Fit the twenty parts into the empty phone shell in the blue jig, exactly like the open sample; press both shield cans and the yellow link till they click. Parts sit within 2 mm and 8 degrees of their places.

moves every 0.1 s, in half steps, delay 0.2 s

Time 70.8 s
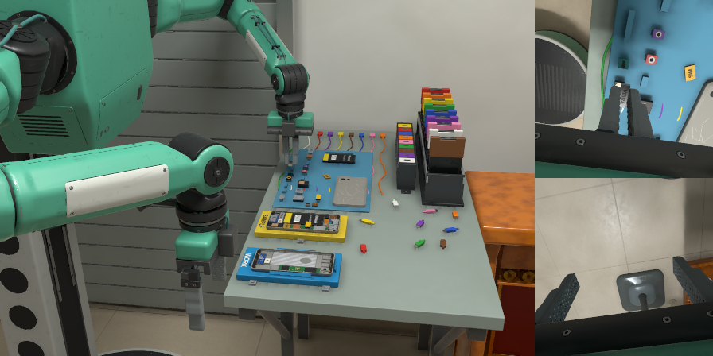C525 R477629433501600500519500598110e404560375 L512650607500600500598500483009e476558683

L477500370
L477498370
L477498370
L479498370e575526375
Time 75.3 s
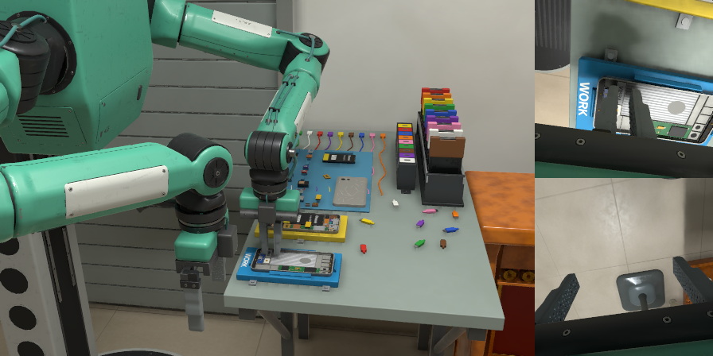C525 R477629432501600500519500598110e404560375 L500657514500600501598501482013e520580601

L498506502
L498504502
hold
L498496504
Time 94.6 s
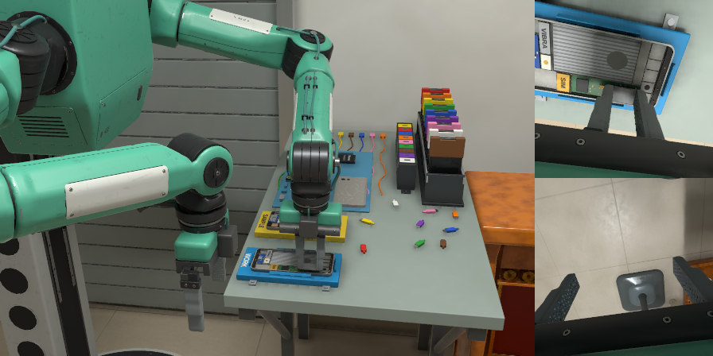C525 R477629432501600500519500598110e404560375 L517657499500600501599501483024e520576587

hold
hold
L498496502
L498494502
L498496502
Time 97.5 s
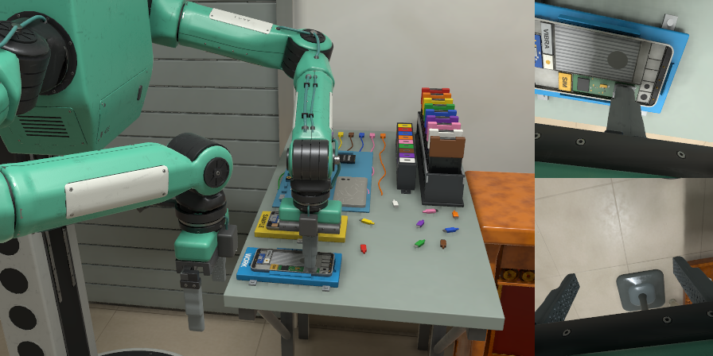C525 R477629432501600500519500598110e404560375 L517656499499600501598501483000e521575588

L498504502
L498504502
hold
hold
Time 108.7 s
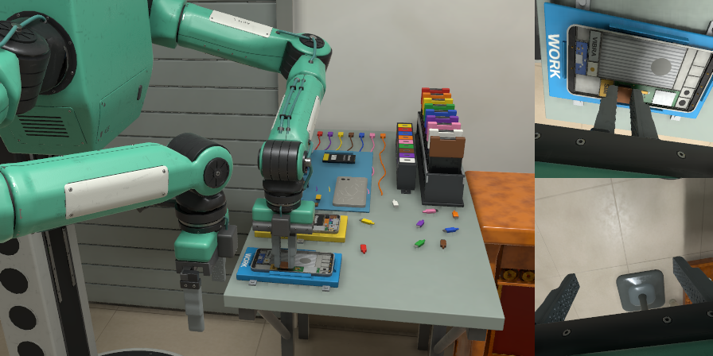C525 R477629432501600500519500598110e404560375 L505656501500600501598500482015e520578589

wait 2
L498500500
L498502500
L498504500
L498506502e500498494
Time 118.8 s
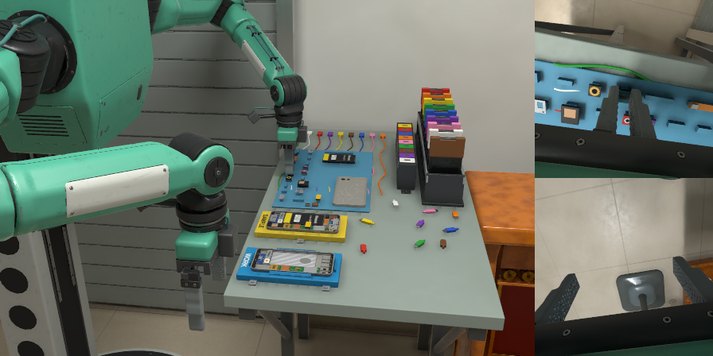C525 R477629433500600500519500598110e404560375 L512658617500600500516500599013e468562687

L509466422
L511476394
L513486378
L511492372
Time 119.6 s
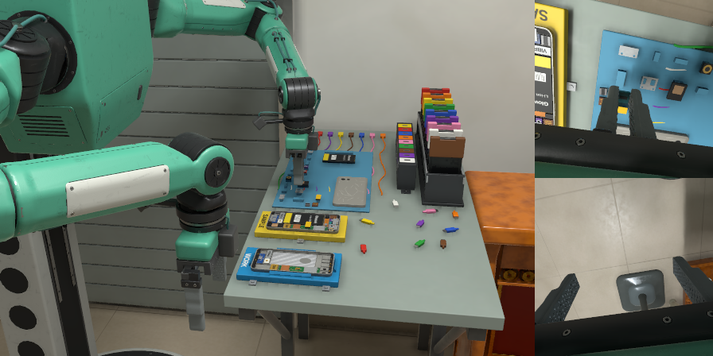C525 R477629433500600500519500598110e404560375 L516650577500600500516500599013e494568667

L513498374
L513498374e555518381
L513498374e547514376
L511498374500502500500e537516376
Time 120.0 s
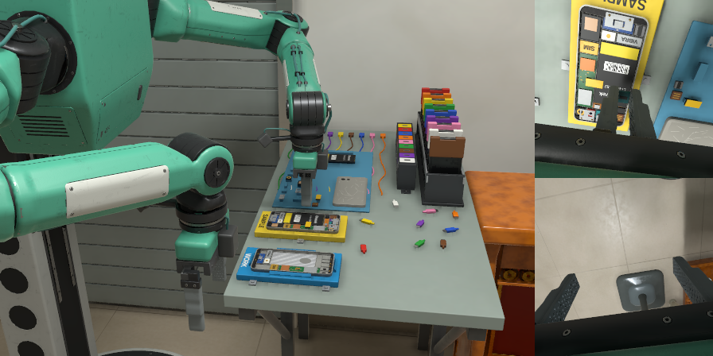C525 R477629432500600500519500598110e404560375 L519650550500600501516500599013e510574643

L511500374e527518376
L513502376e519514378
L511508392e509512392
L509514410e501514410
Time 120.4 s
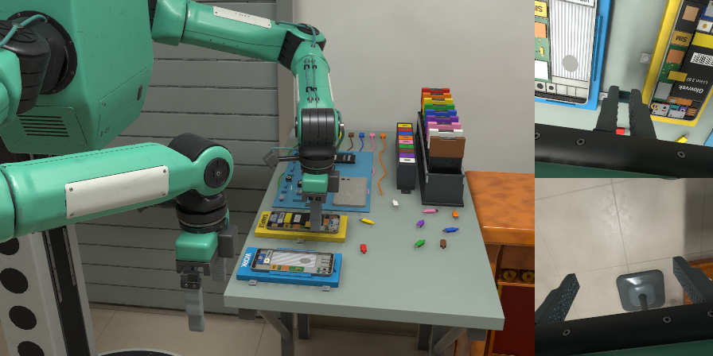C525 R477629432500600500519500598110e404560375 L522650522499600501517499599013e519577616

L507524440e495520436
L502530466e492522462
L500522488e496512482
hold
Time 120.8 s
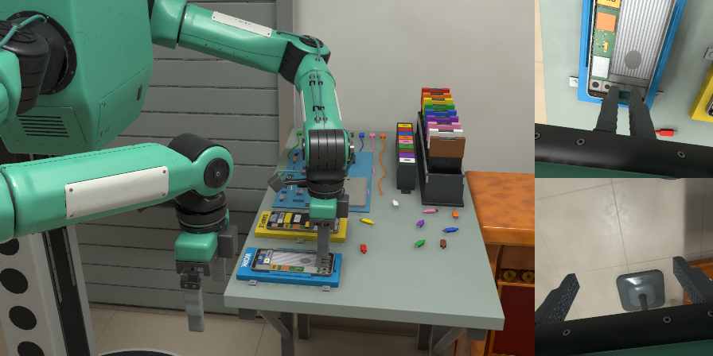C525 R477629432501600500519500598110e404560375 L524654505499600501517499599013e519580596

L500498502
hold
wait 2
L498498504
L498498506
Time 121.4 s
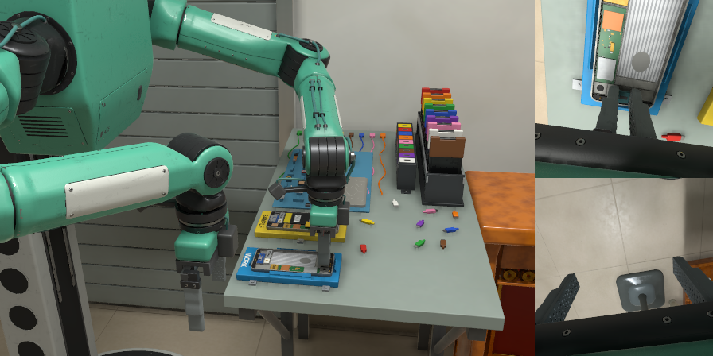C525 R477629432501600500519500598110e404560375 L525656504499600501517499599013e519582594

hold
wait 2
L498500502
L500504500
L500508500
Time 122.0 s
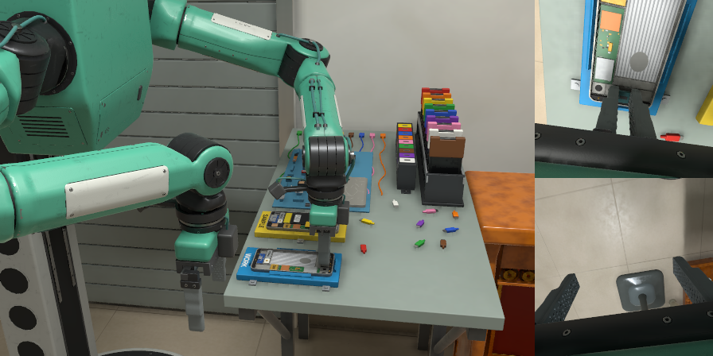C525 R477629432501600500519500598110e404560375 L524656504499600501517499599013e519582594

L498510502
L498506502
hold
hold
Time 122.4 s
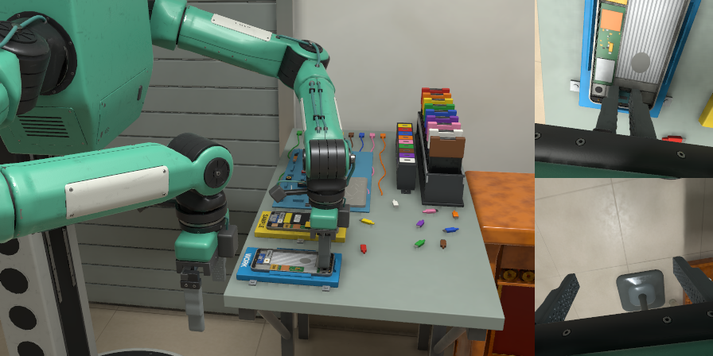C525 R477629432501600500519500598110e404560375 L525658504499600501517499599013e519583594

L498500502
L498496504
L498498502
L498502502
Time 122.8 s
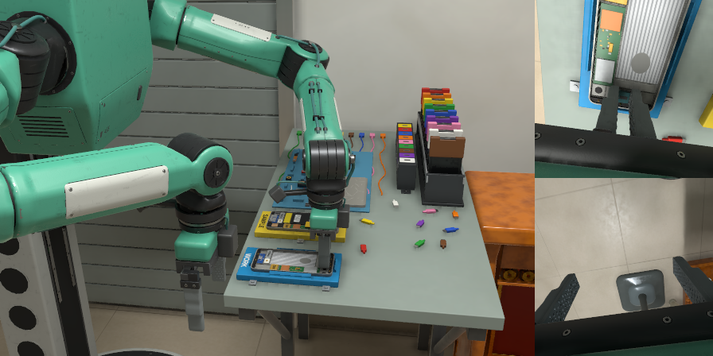C525 R477629432501600500519500598110e404560375 L525658504499600501517499599013e519583594

hold
hold
hold
L498500502
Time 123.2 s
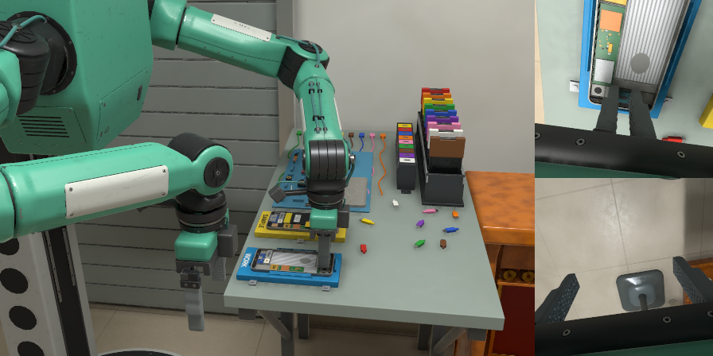C525 R477629432501600500519500598110e404560375 L525658504499600501517499599013e519583594

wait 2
L498498502
L498496502
L498498502
L500500502
hold
L498500502
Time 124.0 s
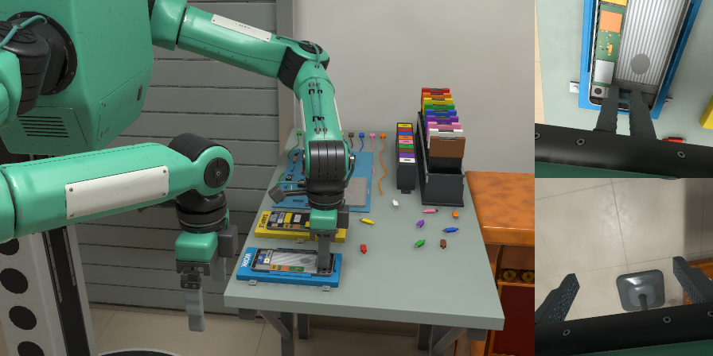C525 R477629432501600500519500598110e404560375 L524658504499600501517499599013e519583594

hold
hold
L498500502500500500504
hold
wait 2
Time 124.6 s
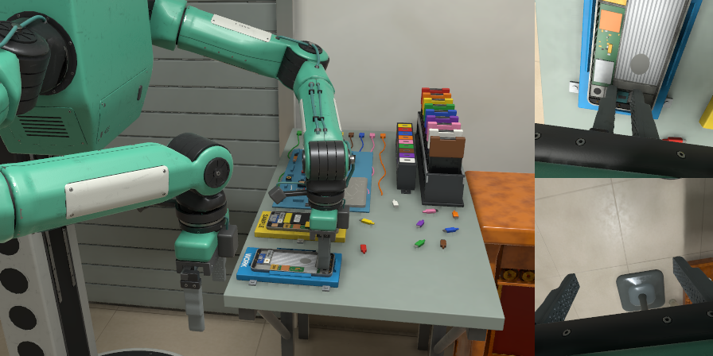C525 R477629432501600500519500598110e404560375 L525658504500600501517499599017e519583594

L498492502
L498480502
L500478502
L500486502
hold
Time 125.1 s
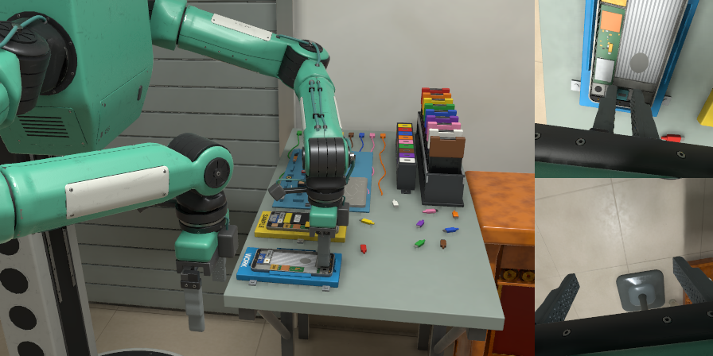C525 R477629432500600500519500598110e404560375 L524656504499600501517499599017e519583594

hold
hold
L498484522498508500497
L496472548498516500500
L495472584500524500500e505472578
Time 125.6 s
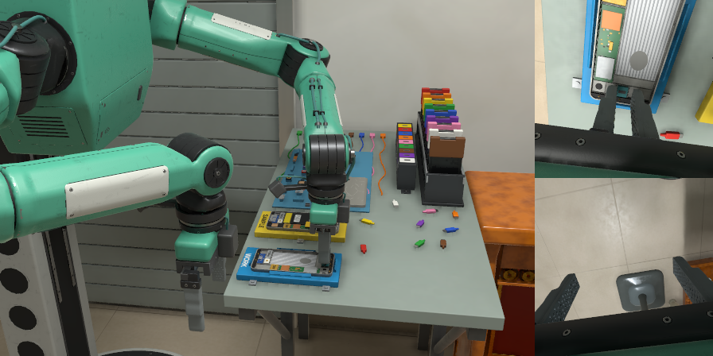C525 R477629432501600500519500598110e404560375 L525655504499600501517499599017e519582594

L493480610500532500500e499472602
L493486626500538500500e491472616
L491494632500542500500e481476620
L493496632500542500500e471478620
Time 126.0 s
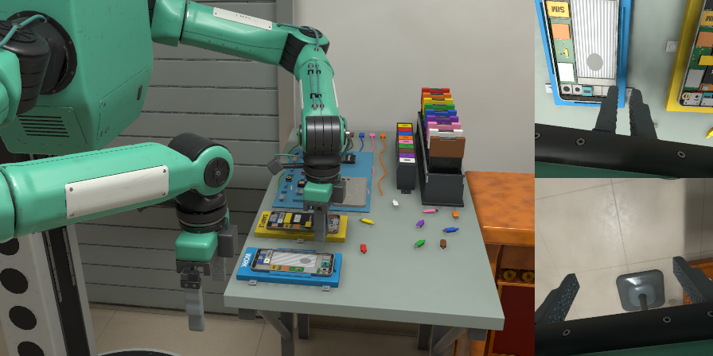C525 R477629432501600500519500598110e404560375 L524650520500600500534500594014e520577610

L493498632500540500500e463476618
L491500632502540500500e457470614
L491500632502540500500
L493498632500542500500
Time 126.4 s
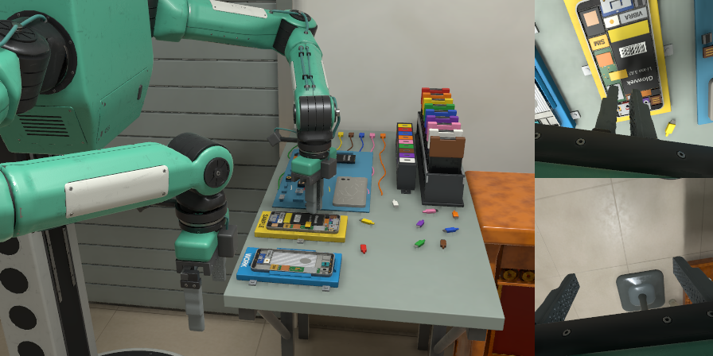C525 R477629432501600500519500598110e404560375 L522649547500600500560500580014e514571637

L493498632500542500500
L493500632502540500500
L493500630502540500500e421468587
L493498630500542500500
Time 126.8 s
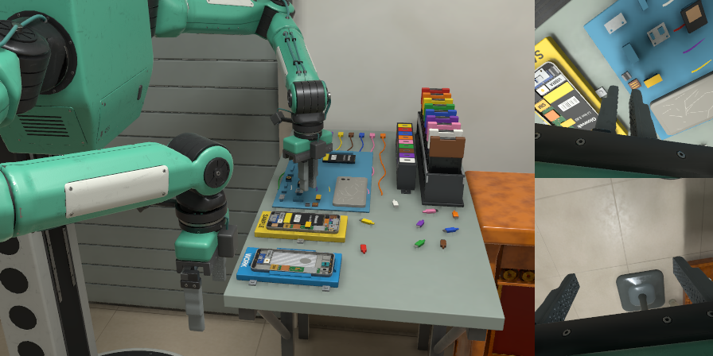C525 R477629432501600500519500598110e404560375 L521649575500600500582500558014e500566661

L493498630500542500500
L491500632502540500500
L491500632502540500500
L493500632502542500500
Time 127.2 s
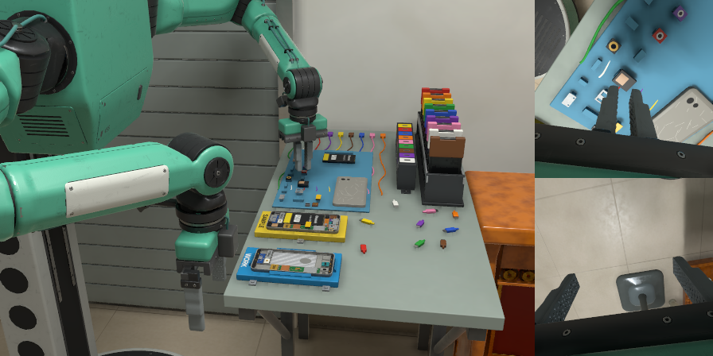C525 R477629433501600500519500598110e404560375 L519649603500600500595500531014e481559680

L493502626500542500500
L493510612500536500500
L493518594502530500500
L495530566502522500500
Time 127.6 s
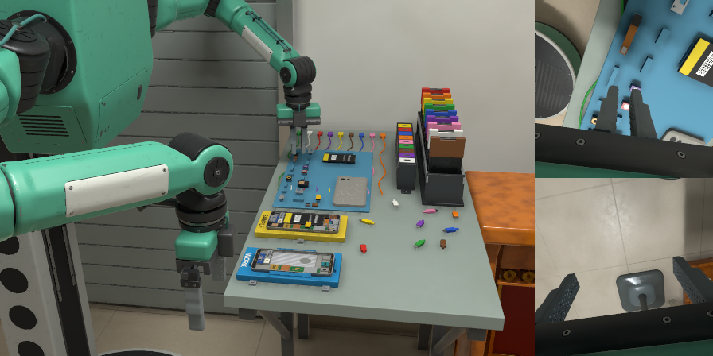C525 R477629433501600500519500598110e404560375 L518650631500600500600500501014e460555691

L498534538500512500500
L498524516500506500500
hold
hold
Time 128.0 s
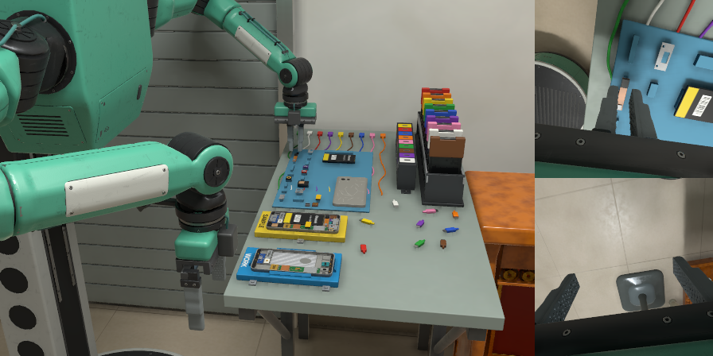C525 R477629433501600500519500598110e404560375 L517656646499600500599501485014e453554694

hold
hold
hold
L500498496
hold
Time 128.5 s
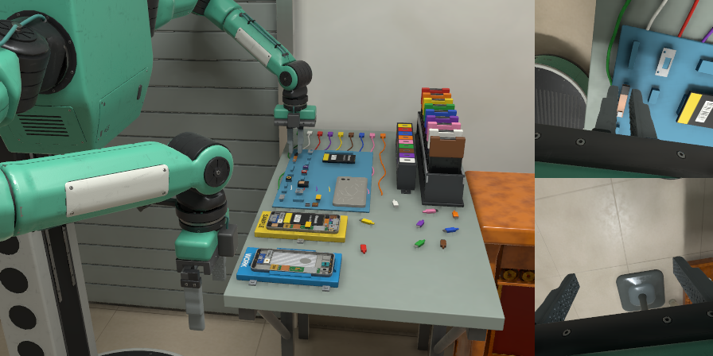C525 R477629433501600500519500598110e404560375 L517657646499600500599501484014e453554694

hold
hold
L498500500
L498502498500502500500
L498504498
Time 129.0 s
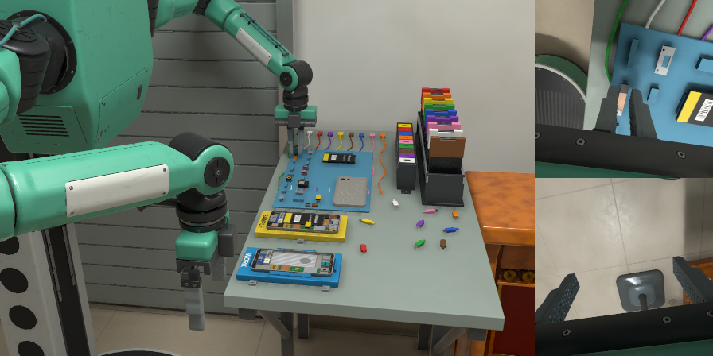C525 R477629433500600500519500598110e404560375 L517657646499600500599501484014e453555693

L498506500
L498508500
L498506500
hold
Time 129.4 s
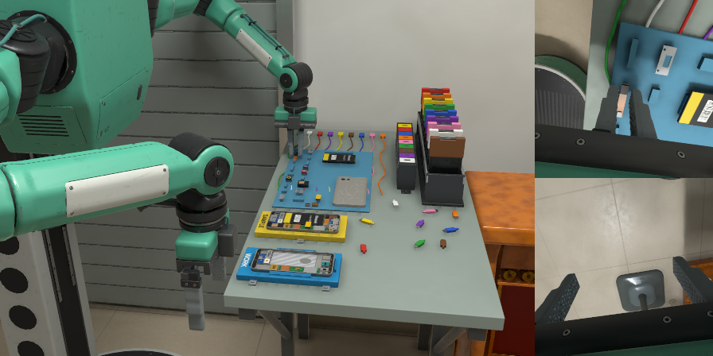C525 R477629433500600500519500598110e404560375 L517658646499600500599501483014e454555693

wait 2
L498500500500500500497
L498500500500500500496
hold
L498498500500500498497
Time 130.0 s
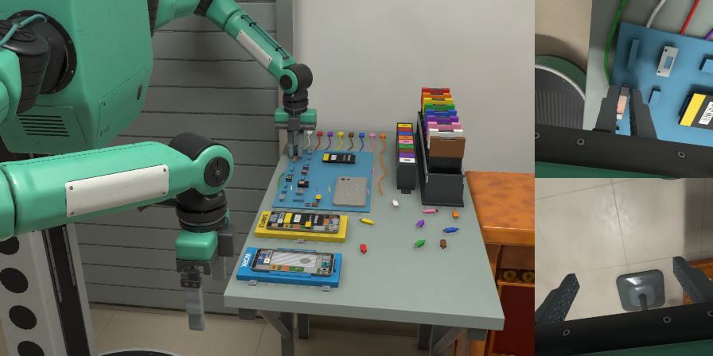C525 R477629433500600500519500598110e404560375 L517659646499600500599501483014e454555693

hold
hold
hold
hold
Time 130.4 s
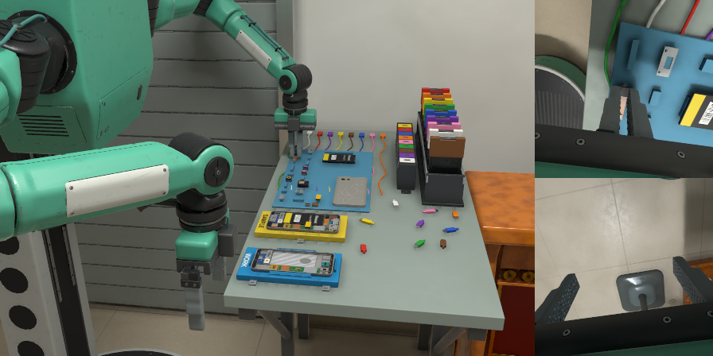C525 R477629433500600500519500598110e404560375 L517659646500600500599500483008e454555693

L498486500
L498474498
L498464480
L500462456
L503466424
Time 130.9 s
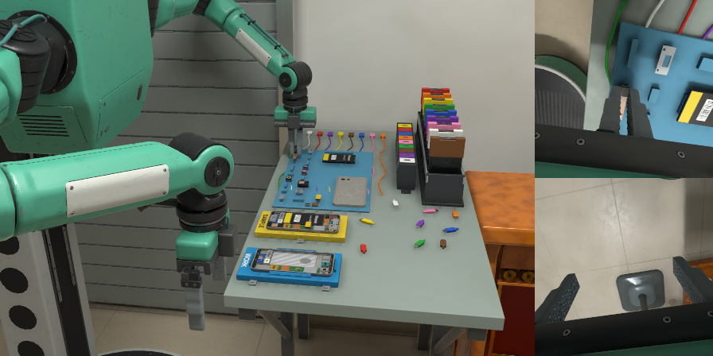C525 R477629433500600500519500598110e404560375 L517657646500600500599500483008e453554694

L503476396e568504477
L503486380e586508465
L505490376e594516455
L501498376500500502500e598518447
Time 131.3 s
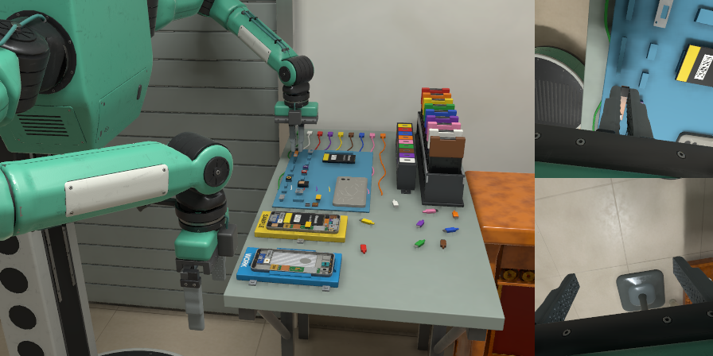C525 R477629433500600500519500598110e404560375 L517650631500600500599500483008e460555691

L503498376
L503498376
L503498376
L503498378e591520413
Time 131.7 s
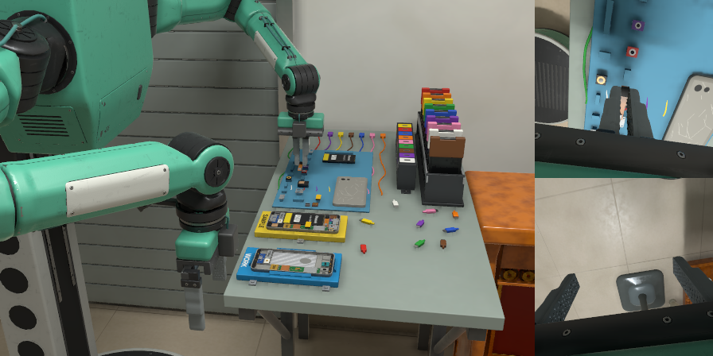C525 R477629433501600500519500598110e404560375 L519649604499600501599501483008e481558680

L503500378e587518405
L503498376e579522401
L503498376e571522397
L503498378e563520393
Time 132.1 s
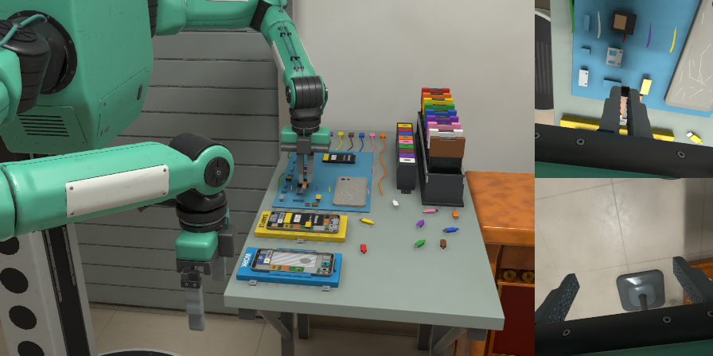C525 R477629433500600500519500598110e404560375 L520649578499600501599501483008e500563662

L503498378e555520391
L503498378e547520386
L503498378500502500500e539518384
L503500378e531516384
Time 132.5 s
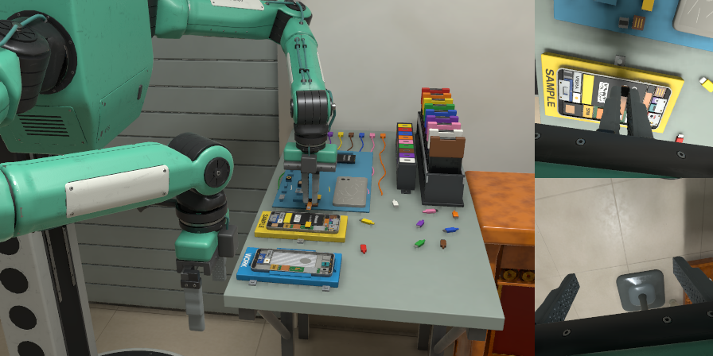C525 R477629432500600500519500598110e404560375 L521649551499600501599501483008e514567639

L503504380e523514382
L503510396498500498500
L503516414
L501526442
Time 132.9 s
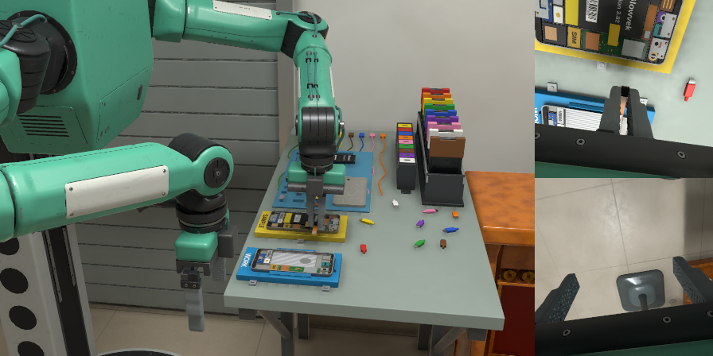C525 R477629432500600500519500598110e404560375 L522650525499600502598501482008e521571613

L500530466
L500520488
hold
hold
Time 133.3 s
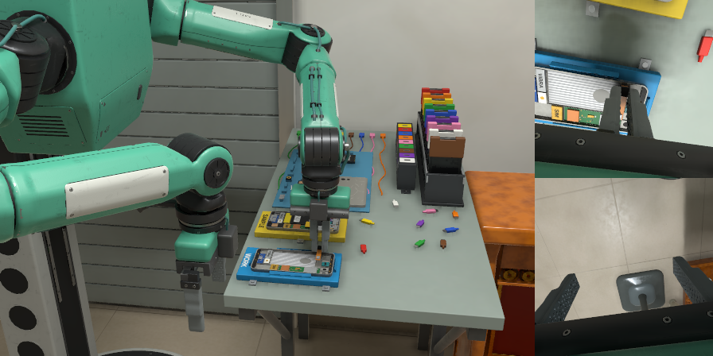C525 R477629432500600500519500598110e404560375 L523655510499600501598501482008e521575599

L498498502
hold
hold
L498500504
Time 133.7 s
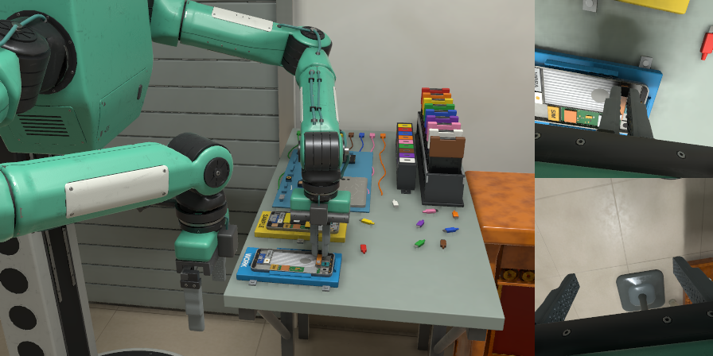C525 R477629432501600500519500598110e404560375 L523656510500600501598500482008e521576599

L498500506
hold
hold
hold
hold
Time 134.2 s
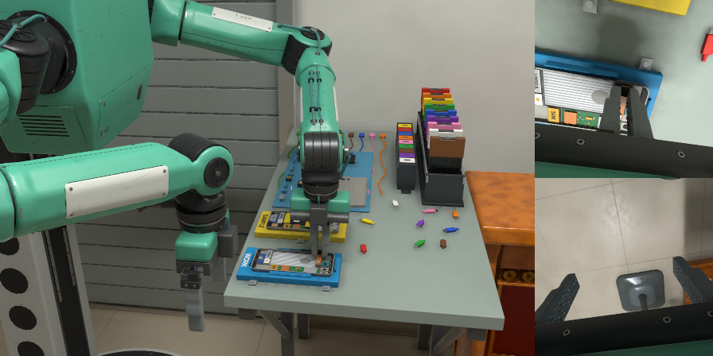C525 R477629432501600500519500598110e404560375 L523656510500600501598500482008e521576599

L498502502
L498506502
L498510502
hold
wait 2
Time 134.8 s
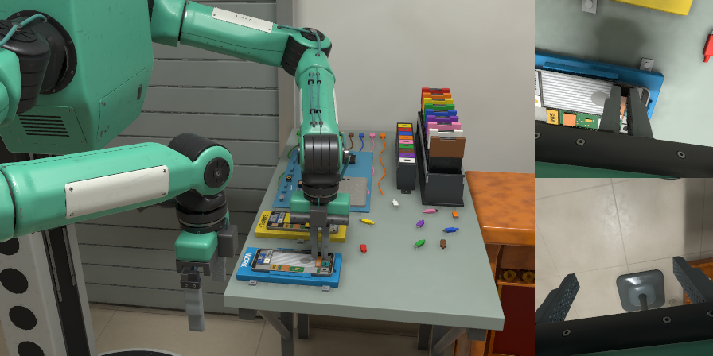C525 R477629432501600500519500598110e404560375 L523658510500600501598500482008e520577599

L500498502500500500504
hold
hold
hold
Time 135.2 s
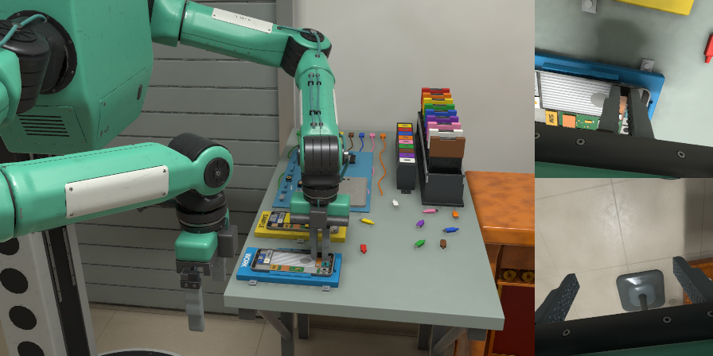C525 R477629432501600500519500598110e404560375 L523658510500600501598500482012e520577599

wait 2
L498492502
L498480502
L498478502
L498486502
hold
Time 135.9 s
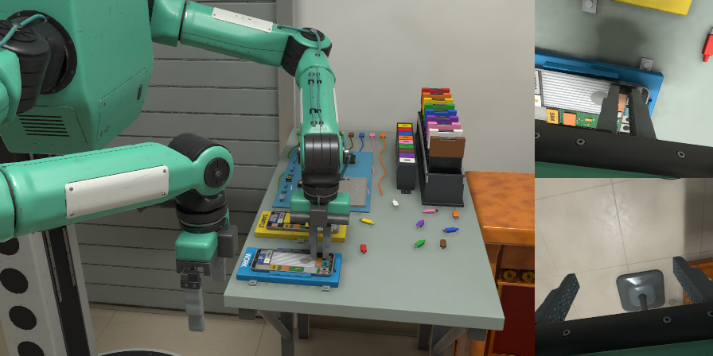C525 R477629432501600500519500598110e404560375 L523656510500600501598501482012e521576599

hold
hold
L504486522500500500540
L508474550500500500540e504478548
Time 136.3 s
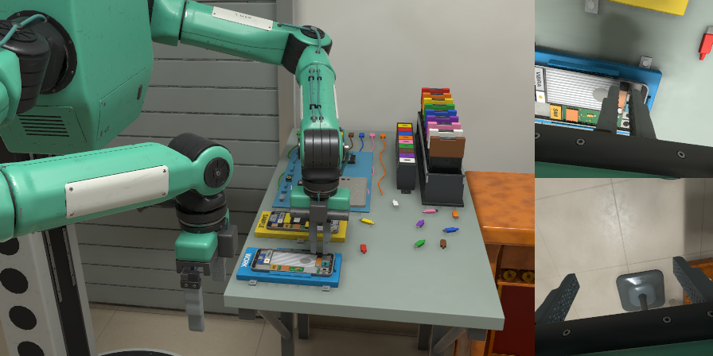C525 R477629432501600500519500598110e404560375 L523655510500600501598501482012e521576599

L515472584500500500540e501470578
L519480610500500500540e493474602
L521488626500500500538e483478614
L521494630
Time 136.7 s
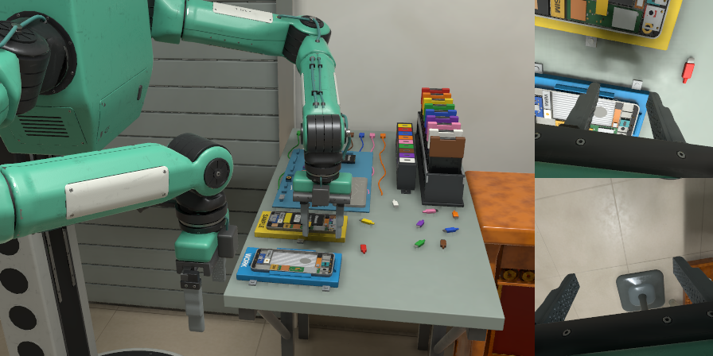C525 R477629432501600500519500598110e404560375 L525651523500600501598500482065e521572609

L523496632
L523498632
L523500632e453480606
L523500632e447480600
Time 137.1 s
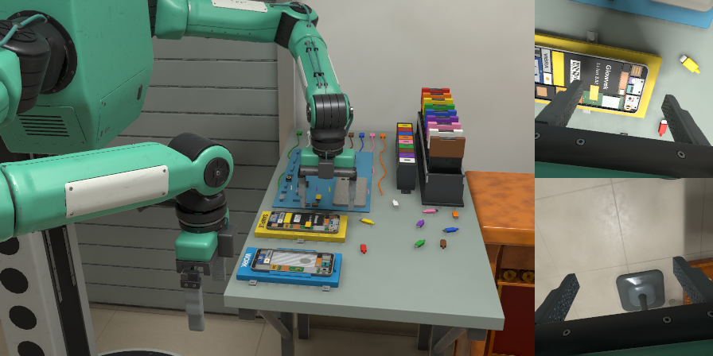C525 R477629432501600500519500598110e404560375 L530649550500600501598500482093e516568634

L525498632500498500500e441480595
L523498630e439482585
L523500632e439482575
L523500632
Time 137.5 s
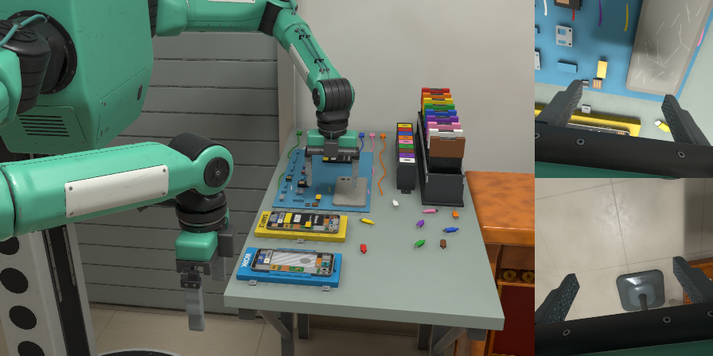C525 R477629432501600500519500598110e404560375 L535649578500600500599500483093e504563657

L523498630
L523498630
L523500630
L523502628e448488540
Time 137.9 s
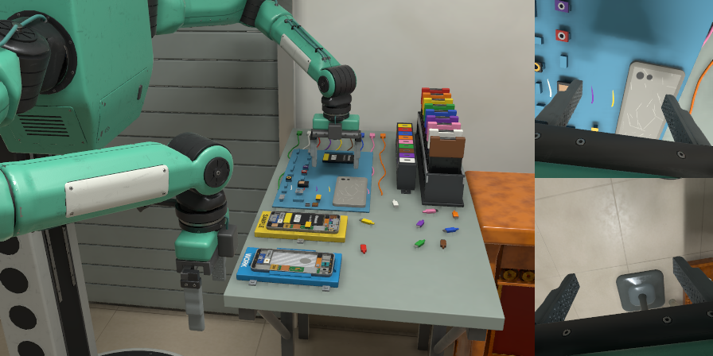C525 R477629433501600500519500598110e404560375 L540649606499600500599501483093e490560673

L519510614e464490526
L515518594
L511528566
L506534538
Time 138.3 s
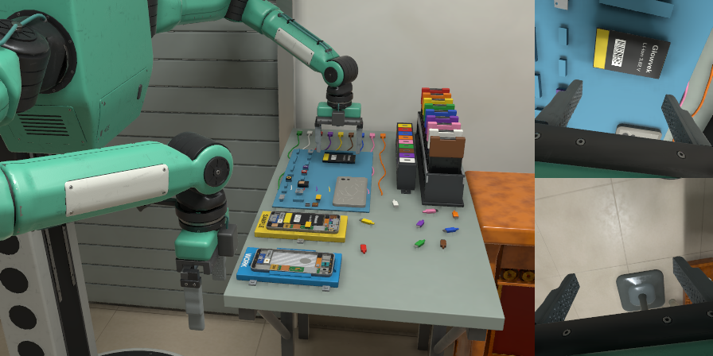C525 R477629433501600500519500598110e404560375 L545651632499600500599501483093e478558682

L502522516
hold
L498498500
hold
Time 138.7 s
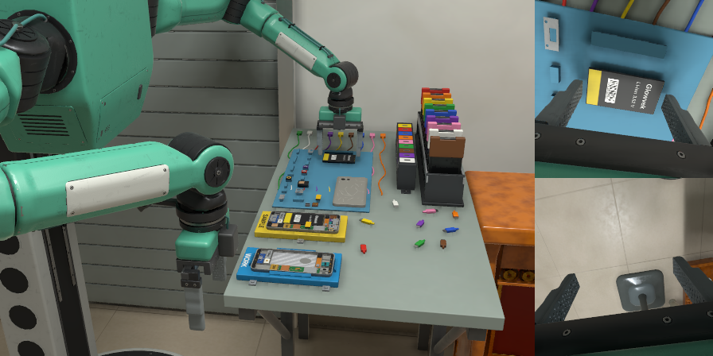C525 R477629433500600500519500598110e404560375 L546657639499600500599501483093e476559683

L498498500500498500500
hold
L498500498500500500500
L498502496500502500500
L498504498
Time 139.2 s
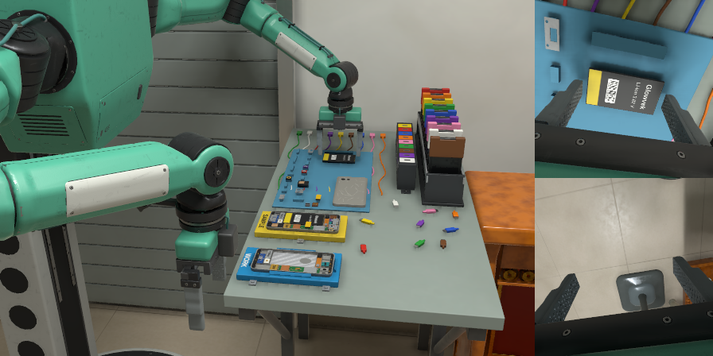C525 R477629433500600500519500598110e404560375 L546657639499600500599501484093e476559683

L498506498
L498506500
L498506500
L498504500
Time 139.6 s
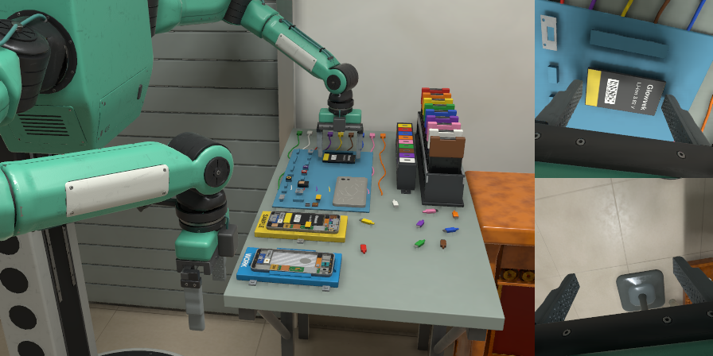C525 R477629433500600500519500598110e404560375 L546658639499600500599501483093e477560682

hold
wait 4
L498498498
hold
hold
